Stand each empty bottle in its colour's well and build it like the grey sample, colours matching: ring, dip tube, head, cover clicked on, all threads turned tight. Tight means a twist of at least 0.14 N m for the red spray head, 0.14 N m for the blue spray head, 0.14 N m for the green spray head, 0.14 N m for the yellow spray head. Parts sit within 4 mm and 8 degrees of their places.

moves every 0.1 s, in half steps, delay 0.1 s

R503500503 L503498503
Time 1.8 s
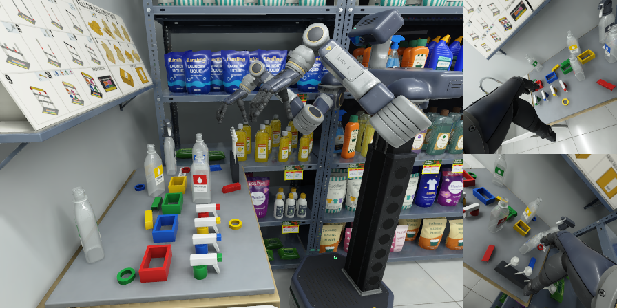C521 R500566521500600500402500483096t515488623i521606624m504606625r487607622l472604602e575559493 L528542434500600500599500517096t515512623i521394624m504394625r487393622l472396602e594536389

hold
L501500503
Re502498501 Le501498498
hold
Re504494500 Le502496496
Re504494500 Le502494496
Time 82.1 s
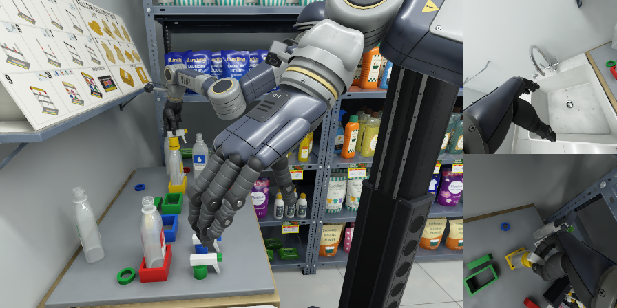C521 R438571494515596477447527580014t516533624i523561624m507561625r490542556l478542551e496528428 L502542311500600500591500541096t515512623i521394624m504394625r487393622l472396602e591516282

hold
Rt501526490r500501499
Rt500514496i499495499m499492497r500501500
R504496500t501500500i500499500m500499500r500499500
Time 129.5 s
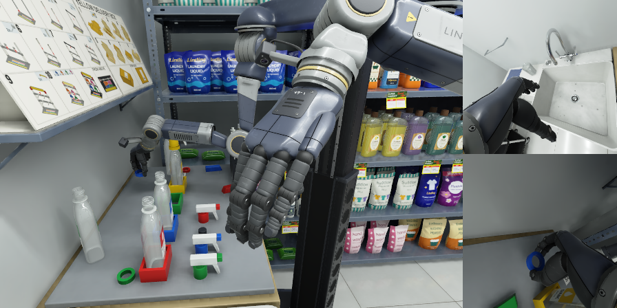C521 R408604474494600505427492568036t515518625i524570626m506569626r490542556l478542551e506568448 L509542313500600500572500569096t515512623i521394624m504394625r487393622l472396602e602516316

R551434426503478503500
R551436426505478504500
R553440423504478506500
R556442422502478505500
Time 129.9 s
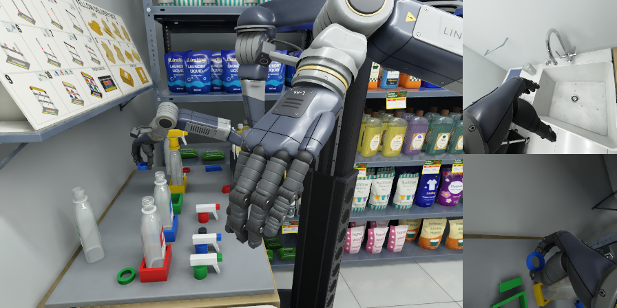C521 R418589458489599508417487555036t515518625i524570626m506569626r490542556l478542551e517570456 L509542313500600500572500569096t515512623i521394624m504394625r487393622l472396602e602516316

R557444422502478505500
R557448422502478505500
R558454421502478505500
R560458417502480505500
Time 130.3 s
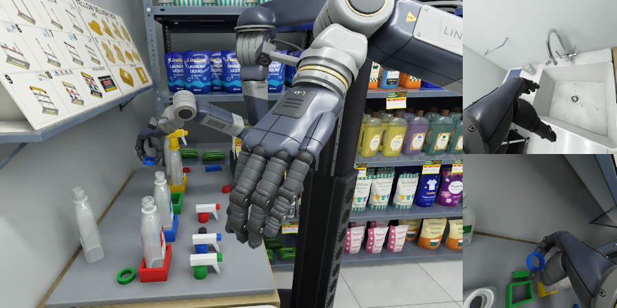C521 R430578440483598507410482540036t515518625i524570626m506569626r490542556l478542551e521570463 L509542313500600500572500569096t515512623i521394624m504394625r487393622l472396602e602516316

R556468420502482505500
R551482426501486503500
R541498441499492502500
R528512460500496500500
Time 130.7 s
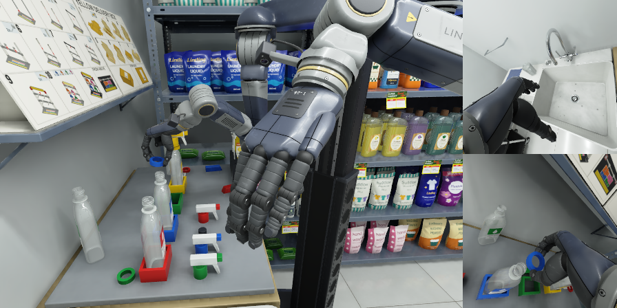C521 R442572423479598506407478528036t515518625i524570626m506569626r490542556l478542551e520570464 L510542313500600500572500569096t515512623i521394624m504394625r487393622l472396602e602516316

R516516478
R507510494
hold
hold
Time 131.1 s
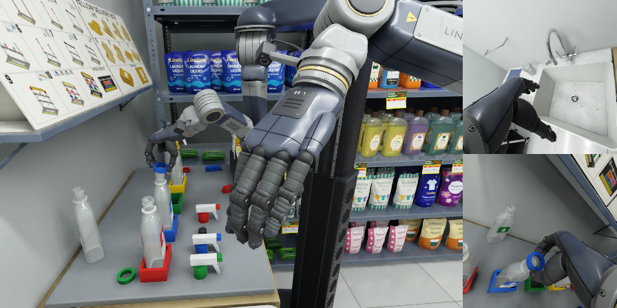C521 R445574419479598507406478527036t515518625i524570626m506569626r490542556l478542551e520570464 L509542313500600500572500569096t515512623i521394624m504394625r487393622l472396602e602516316

hold
hold
hold
R498498504
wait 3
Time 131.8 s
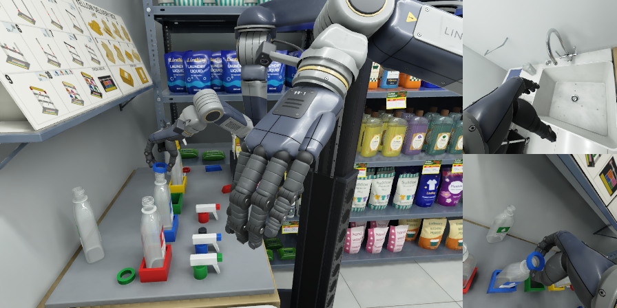C521 R445574419479598506406478527036t515518625i524570626m506569626r490542556l478542551e520570464 L509542313500600500572500569096t515512623i521394624m504394625r487393622l472396602e602516316

R501506503499500502500
R501514503
R501514503
R499510502
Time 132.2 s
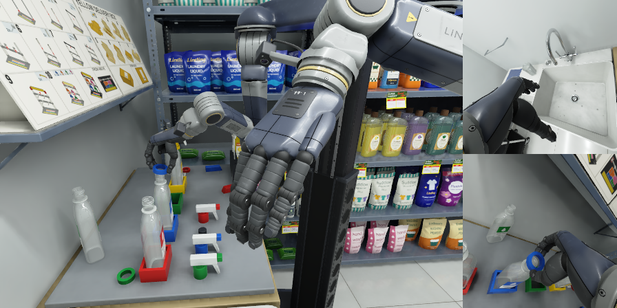C521 R445576419478597506406478527036t515518625i524570626m506569626r490542556l478542551e520570466 L510542313500600500572500569096t515512623i521394624m504394625r487393622l472396602e602516316

R497506503
R493504506
R494504504498500495500
R497506503497500488500
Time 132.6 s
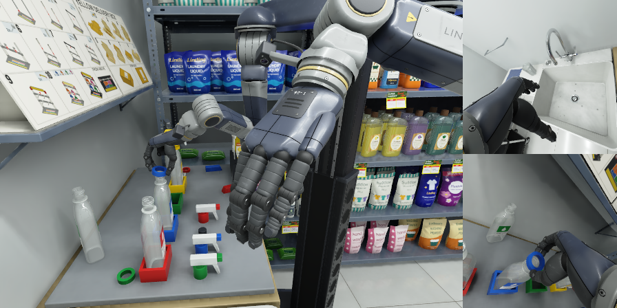C521 R444578419479598506406478527036t515518625i524570626m506569626r490542556l478542551e520570466 L509542313500600500572500569096t515512623i521394624m504394625r487393622l472396602e602516316

R496508505493500480500
R493514506492500473500
R496524505492500477500
R498532504496500485500
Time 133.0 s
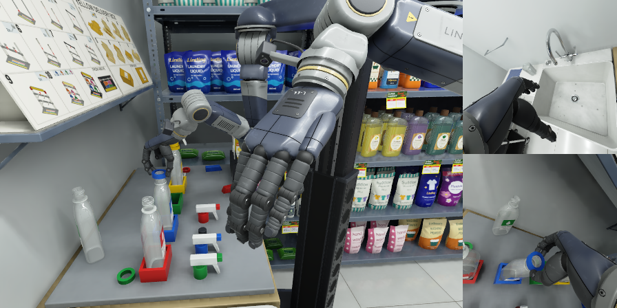C521 R443581419495600501404495528036t515518625i524570626m506569626r490542556l478542551e519570461 L510542313500600500572500569096t515512623i521394624m504394625r487393622l472396602e602516316

R500522504
R501506503499500497500
hold
hold
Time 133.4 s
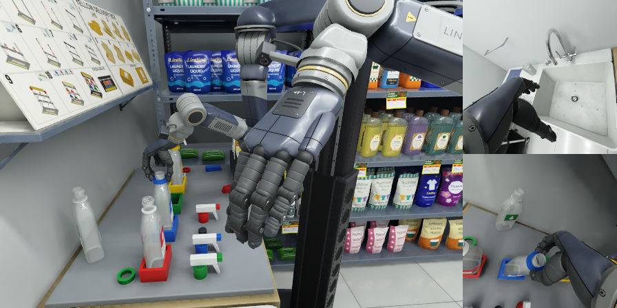C521 R443584419500600500404500528036t515518625i524570626m506569626r490542556l478542551e519570460 L509542313500600500572500569096t515512623i521394624m504394625r487393622l472396602e602516316

R501498503t501510499i500495499m500495499
Rt500503500i500498500m500498500
R501496503t500499500i500501500m500501500
Rt500498500i500502500m500502500
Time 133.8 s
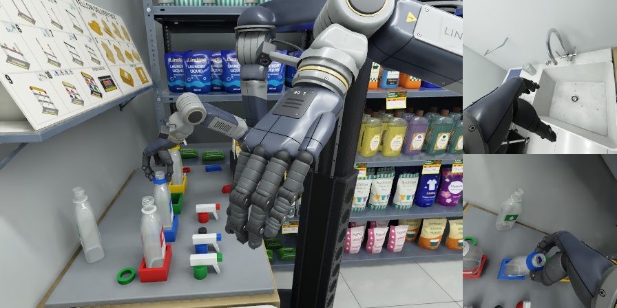C521 R443584419500600500404500528037t515517625i524570626m506569626r490542556l478542551e519570460 L509542313500600500572500569096t515512623i521394624m504394625r487393622l472396602e602516316

Rt500497500i500504500m500504500
R501500503t500496500i500505500m500504500
Rt500492499i500511499m500512499r500500503l501498503
Rt500496500i500509500r500499504l500499503
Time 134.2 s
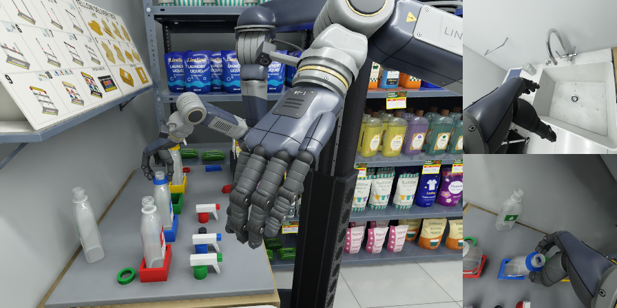C521 R443584419500600500404500528046t515513625i524575626m506574626r490542556l478542551e519570460 L510542313500600500572500569096t515512623i521394624m504394625r487393622l472396602e602516316

Rr500498507l501498505
Rt500501500m500502500r500500504l500499503
R501484503t500493500i499508500m500508500r500500504l500500503
R501462503t500484500i499516500m500516500r500500502l500500502
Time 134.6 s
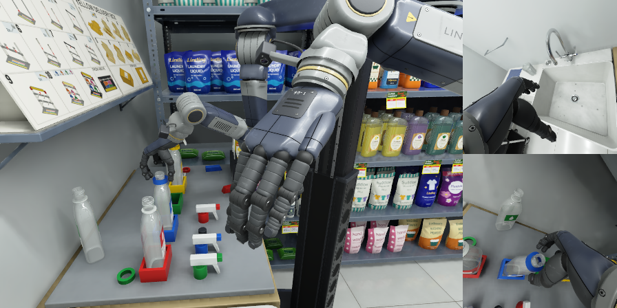C521 R443584419500600500404500528058t515510625i524583626m506583625r490541562l478540556e519570460 L509542313500600500572500569096t515512623i521394624m504394625r487393622l472396602e602516316

R503466519503510499500t500483500i500516500m500517500r500500502
R504490541507522499500i500510499r500500502l501500501
R501514559510530498500l501500501
R497528568511534496500r500499501
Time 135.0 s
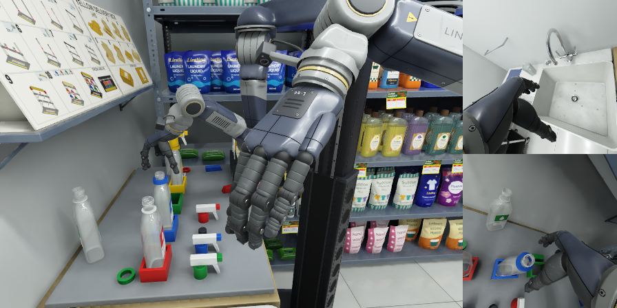C521 R443579425501600503408500538093t515493624i524600626m507601626r490541565l478540558e518570457 L509542313500600500572500569096t515512623i521394624m504394625r487393622l472396602e602516316

R490534570511536494500r500499501l500499501
R484536567509536493500
R476536566509536493500
R473536562510536491500
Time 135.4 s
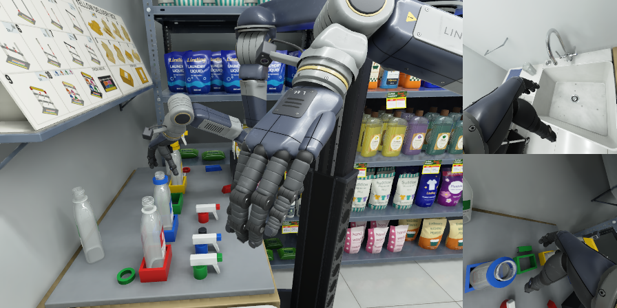C521 R441587440508599509421500562094t515492624i524601625m507601626r490540566l478539559e518570458 L510542313500600500572500569096t515512623i521394624m504394625r487393622l472396602e602516316

R468538560510536491500
R463538556508536492500
R460542552508534492500e460486446
R457546549508534491500
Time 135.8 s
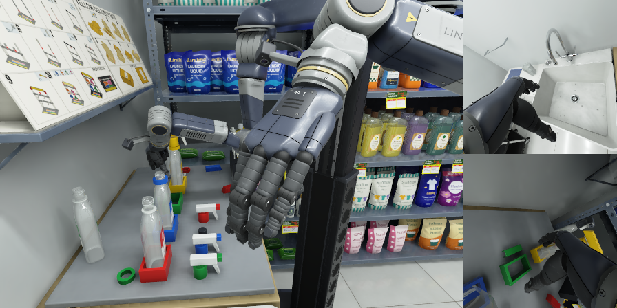C521 R433595453518598513441500581094t515492624i524601625m507601626r490540566l478539560e513569450 L509542313500600500572500569096t515512623i521394624m504394625r487393622l472396602e602516316

R457550538507534490500
R460556533506536492500
R467566521504536491500
R478572510505536489500
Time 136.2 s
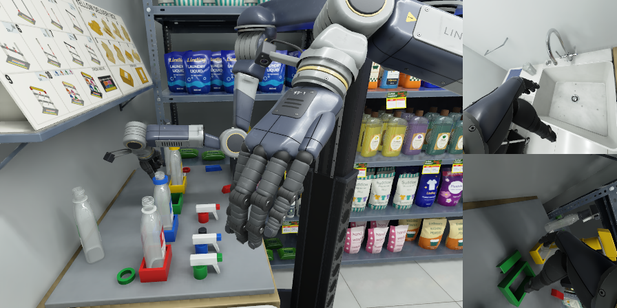C521 R425607460529595511465500594094t515492624i524601625m507601626r490540566l478539560e500564439 L509542313500600500572500569096t515512623i521394624m504394625r487393622l472396602e602516316

R490568502504532491500
R502560496501528492500
R507548494501522494500
R506536496501516494500
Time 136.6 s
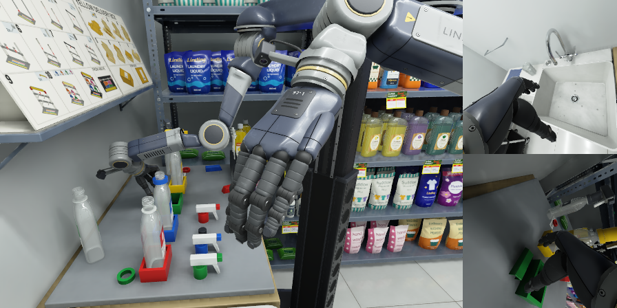C521 R423622460538592505488500599094t515492624i524601625m507601626r490540566l478539560e486558435 L509542313500600500572500569096t515512623i521394624m504394625r487393622l472396602e602516316

R505522498500510496500
R504506500500504500500
R502500501
hold
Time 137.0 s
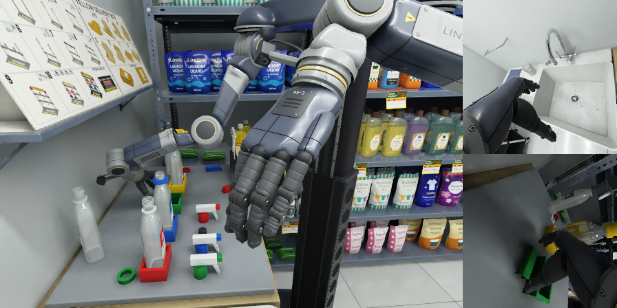C521 R424626459540592503494499600094t515492624i524601625m507601626r490540566l478539560e480555436 L509542313500600500572500569096t515512623i521394624m504394625r487393622l472396602e602516316

hold
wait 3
R504498502
hold
hold
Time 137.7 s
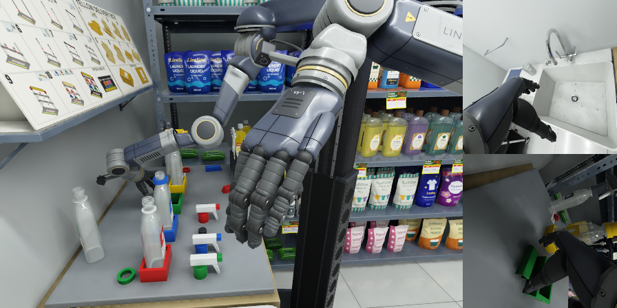C521 R424625459540592503494499600094t515492624i524601625m507601626r490540566l478539560e480555436 L509542313500600500572500569096t515512623i521394624m504394625r487393622l472396602e602516316

R504514502t500501500i500498500m500499500
R504530502t500504500i500494500m500496500
R504530502t500504500i500494500
R501520503498502499500t500504500i500494500m500495500
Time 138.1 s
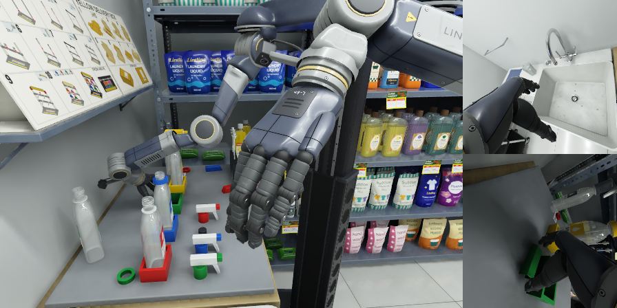C521 R424630459540591503494499600088t515495625i523596625m506599625r490540566l478539560e479555437 L509542313500600500572500569096t515512623i521394624m504394625r487393622l472396602e602516316

R501512503t500504500i500494500m500495500
R502506501500500500500t500504500i500494500m500495500
Rt500501500i500499500m500495500
Rt500499500m500495500
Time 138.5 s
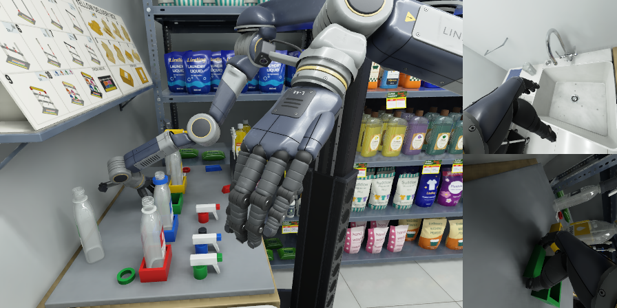C521 R424632459541591502495500600078t515499624i523591625m506593625r490540566l478539560e477553438 L509542313500600500572500569096t515512623i521394624m504394625r487393622l472396602e602516316

Rm500495500
Rm500495500
Rm500495500
Rt501505501i500497501m500499500r500500499
R504496502t501510501i500495500m500498499r500500497l501501498
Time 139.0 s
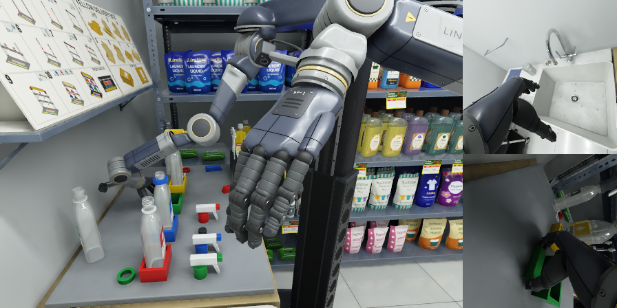C521 R424632459541591502495500600078t515497624i523592625m506588626r490540566l478539560e477553438 L509542313500600500572500569096t515512623i521394624m504394625r487393622l472396602e602516316

R506476501t501511501i500495500
R512454497500498500500t500509501i500495500m500496500r500500497l501501497
R530438491500490500500t499507500i500494500m500495500r500500497
R549432488500484500500i500493500r500500497l501500498
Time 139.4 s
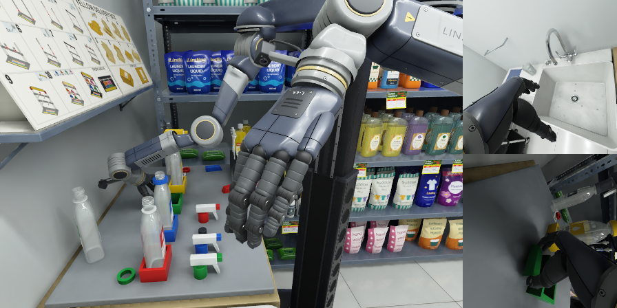C521 R425627459540591503494500600068t515504625i524589625m506586625r490540563l479540557e481555436 L509542313500600500572500569096t515512623i521394624m504394625r487393622l472396602e602516316

R570436500500480500500t500504500m500497500r500500497l500500498
R590444515500476500500t501506500i499492500m500497500r500500497l500500498
R595466537500476500500t501507500i500496500m500495500l500500498
R594488556500476500500t500498499i500499500m500499500r500500502l500499502
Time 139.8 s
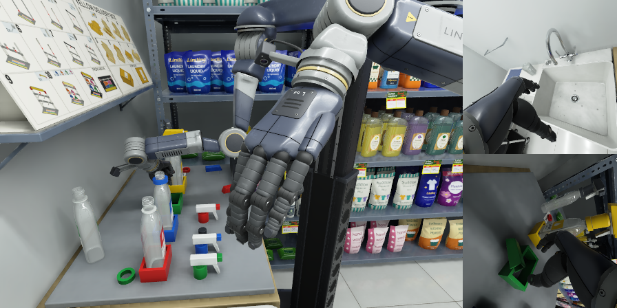C521 R439614458539592509479500598058t515509625i523582625m506581625r490540560l479540554e503565440 L509542313500600500572500569096t515512623i521394624m504394625r487393622l472396602e602516316

R563500547501484498500t500503499i500495500m500495500r500500507l500499506
R524502521501494498500t500504499i500495500m500495500
R503502503t500505500
Rt500505500i500495500m500495500
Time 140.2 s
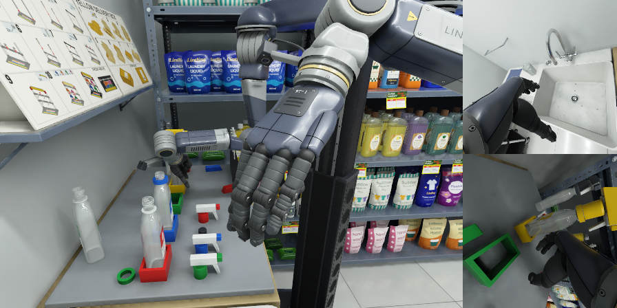C521 R452612467537592513467499595049t515513624i523577625m506576625r490540565l478539559e518570456 L510542314500600500572500569096t515512623i521394624m504394625r487393622l472396602e602516316

Rt500504500i500495500m500495500
Rt500504500i500495500
Rt500504500i500495500m500495500
Rt500504500i500495500m500496500
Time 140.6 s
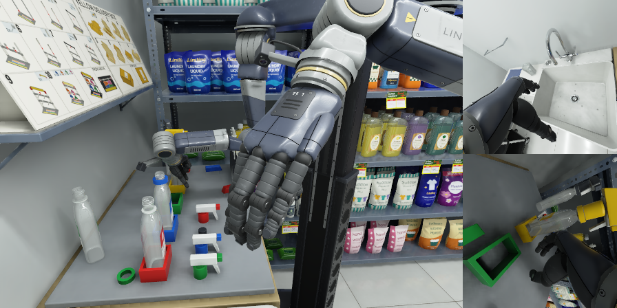C521 R452613466538592514468499595037t515518624i523571625m506570625r490540566l478539560e517570456 L509542313500600500572500569096t515512623i521394624m504394625r487393622l472396602e602516316

Rt500504500i500495500m500495500
R500500500t500504500i500495500m500495500
Rt500504500i500495500m500495500
Rt500504500i500495500m500495500
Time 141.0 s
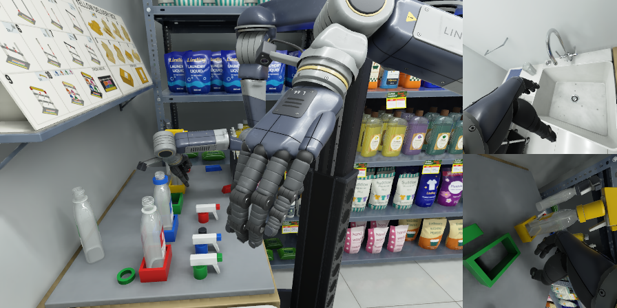C521 R452613467538592514468499595027t515523624i523565625m506564625r490540566l478539560e517570456 L509542313500600500572500569096t515512623i521394624m504394625r487393622l472396602e602516316

Rt500504500i500495500m500495500
Rt500504500i500495500m500495500
Rt500504500i500495500m500495500
Rt500505500i500495500m500495500
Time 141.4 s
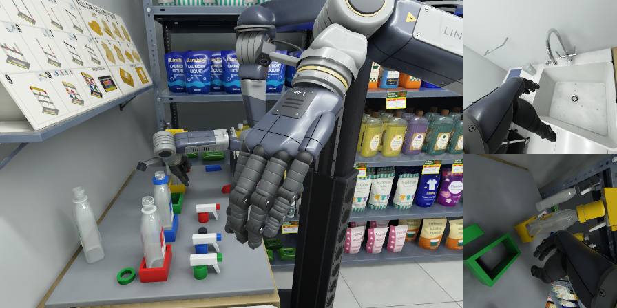C521 R452613466538592514468499595016t515527624i523558625m506558625r490540566l478539560e517570456 L509542313500600500572500569096t515512623i521394624m504394625r487393622l472396602e602516316

Rt500505500i500495500m500495500
Rt500505500i500495500m500495500
Rt499505500
Rt499505500
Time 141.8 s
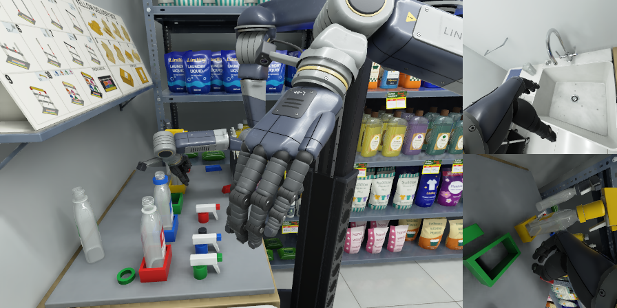C521 R452613467538592514468499595004t516533624i524553626m506552625r490540566l478539560e517570456 L509542313500600500572500569096t515512623i521394624m504394625r487393622l472396602e602516316

R501490503t500505500
R501470503t500505500
R500448500503498503500t500505500
R500430496510494511500t500502500
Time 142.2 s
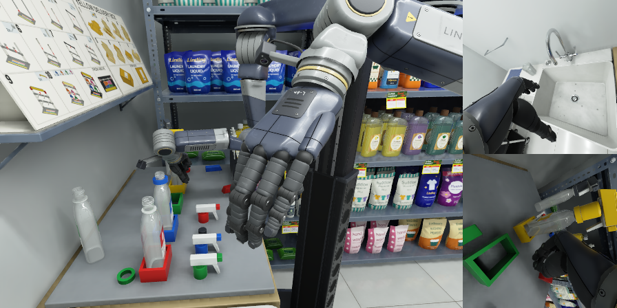C521 R452610467538592514468499595000t515539624i523551626m506550625r490540566l478539560e517570455 L509542313500600500572500569096t515512623i521394624m504394625r487393622l472396602e602516316

R499422491516488518500t500505498i499497499m500498499r500500499l501500499
R499422491519486521500t501508497i499495498m500496498r500500497l501500497
R501422492521488522500t501508497e512500497
R501418492520486524500t500503499i500498499m500498499r500500497l501500497e517498490
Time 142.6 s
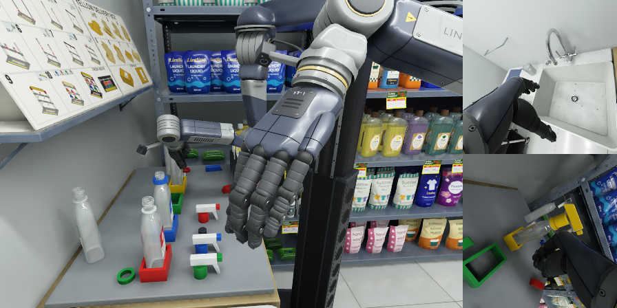C521 R451594465525593526462485591000t515541624i523550625m506550625r490540565l479539559e518570458 L509542313500600500572500569096t515512623i521394624m504394625r487393622l472396602e602516316

R503414488521484527500r500500497l500500498e518498495
R506414492520486528500r500501498l500501498e516500503
R508414492520486528500e511500509
R509414493520484528500r500501499e509500515
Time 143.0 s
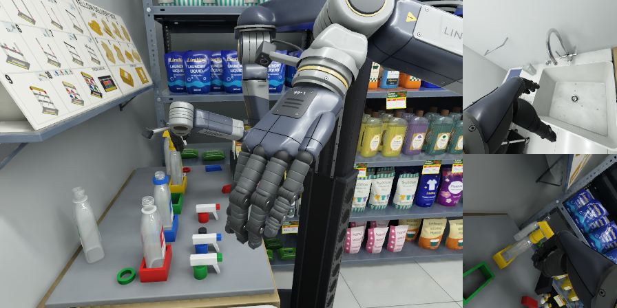C521 R451575463503591541457464583000t515541624i524550625m507550625r490540561l479539555e522570457 L509542313500600500572500569096t515512623i521394624m504394625r487393622l472396602e602516316

R512416492520484530500e505500518
R513424495517486527500e502502520
R514436497514488523500e501500518
R513452499510492517500e503500514
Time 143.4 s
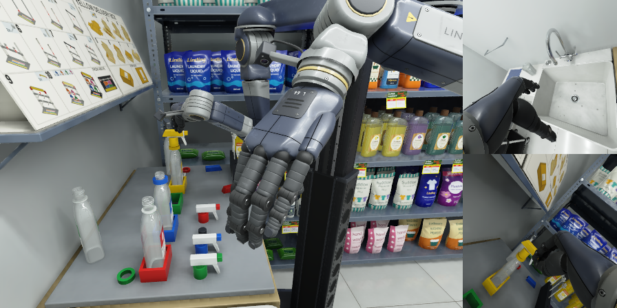C521 R452557462479583552458444572000t515541624i524550625m507550625r490541560l479540555e523570462 L510542313500600500572500569096t515512623i521394624m504394625r487393622l472396602e602516316

R513468501507494514500e502500512
R510482502505496509500e503500508
Re504500502
R503498503
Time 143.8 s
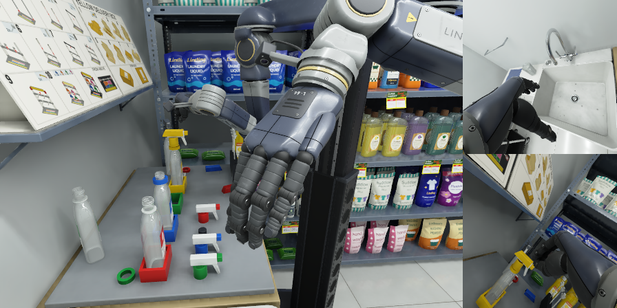C521 R454549461467577555461436566000t515541624i524550625m507550625r490541560l479540555e523570465 L509542313500600500572500569096t515512623i521394624m504394625r487393622l472396602e602517316

hold
hold
hold
hold
B500500496
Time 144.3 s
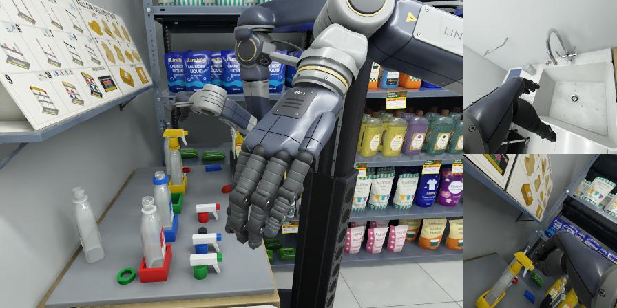C521 R454548461467576556461435566000t515541624i524550625m507550625r490541560l479540555e523570465 L509542313500600500572500569096t515512623i521394624m504394625r487393622l472396602e602516316

B499501490
B499502482
B498502475
B498502468
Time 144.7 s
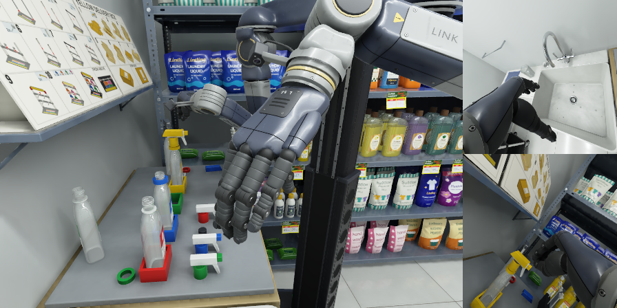C521 R456548465469576557464435567000t515541624i524550625m507550625r490541560l479540555e525570466 L505542315500600500575500567096t515512623i521394624m504394625r487393622l472396602e599516315

B497503461
B497504454
B496505449
B496505443
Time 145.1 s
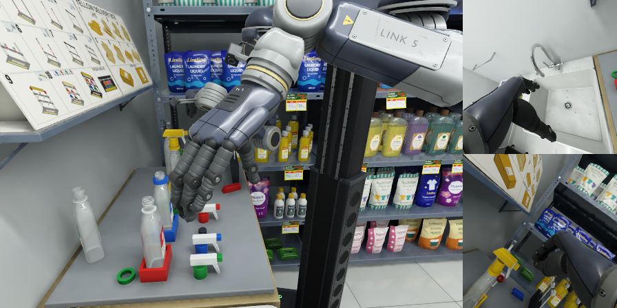C521 R462548479477576560473435571000t515541624i524550625m507550625r490541560l479540555e530570471 L492542324500600500582500557096t515512623i521394624m504394625r487393622l472396602e586516312

B496505438
B496505433
B495506429
B495507426
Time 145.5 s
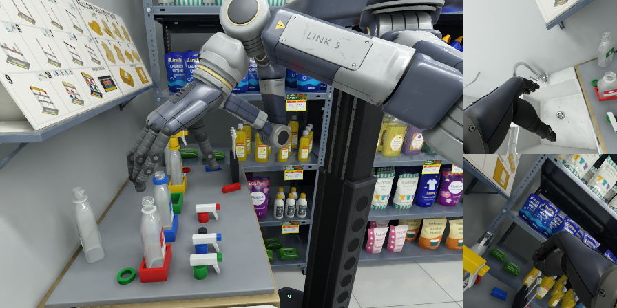C521 R475548498489576564487435575000t515541624i524550625m507550625r490541560l479540555e539570477 L474542341500600500592500540096t515512623i521394624m504394625r487393622l472396602e565516310

B495507423
B495507420
B494507418
B494507417
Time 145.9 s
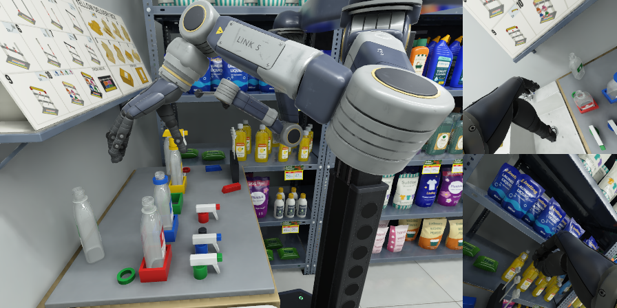C521 R495548518504576564505435576000t515541624i524550625m507550625r490541560l479540555e553570482 L457542365500600500599500517096t515512623i521394624m504394625r487393622l472396602e538516314

B494507417
B495507417
B495507418
B495507420
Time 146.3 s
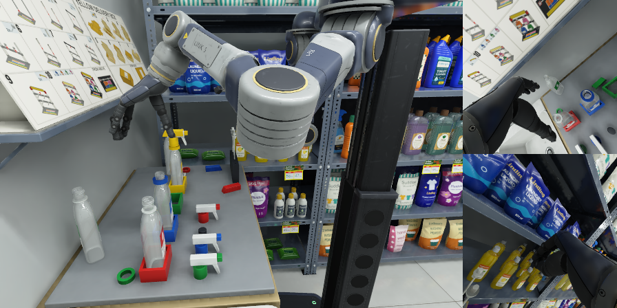C521 R522548534521576561524435572000t515541624i524550625m507550625r490541560l479540555e568570483 L446542395500600500600500491096t515512623i521394624m504394625r487393622l472396602e512516325

B495507422
B495506425
B495506429
B495506433
